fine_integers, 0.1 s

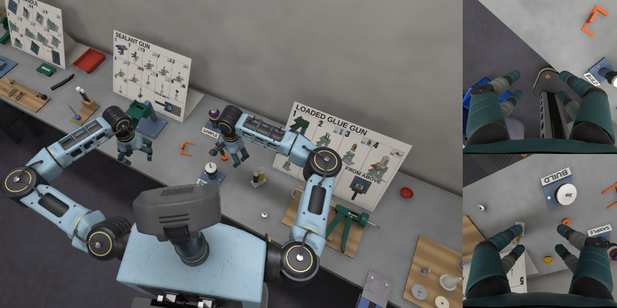R 469 -14 183, 1 1 -100, 64 77 1, 52, tips 18 -34 131, 19 34 131, -19 34 131, -19 -34 131. L 421 328 191, 0 -1 -100, 34 -94 0, 59, tips 19 37 131, 19 -38 131, -19 -37 131, -19 37 131. Base. Camera -108 -141 1180, 50 11 -86, 14 -99 -5
46899,-1368,18275,10732,29464,175,5162,1847,-3414,13095,1857,3368,13057,-1857,3354,13100,-1857,-3400,13081,42136,32817,19098,30893,5437,-83,5859,1854,3718,13082,1857,-3762,13092,-1857,-3695,13084,-1857,3697,13081,0,0,0

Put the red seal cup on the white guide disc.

47334,-7484,18925,10757,29504,21,5208,1847,-3434,13097,1857,3404,13060,-1857,3450,13103,-1857,-3437,13084,42132,32852,19103,30899,5439,-77,5843,1854,3700,13081,1857,-3753,13089,-1857,-3713,13083,-1857,3716,13080,-1,6,-1
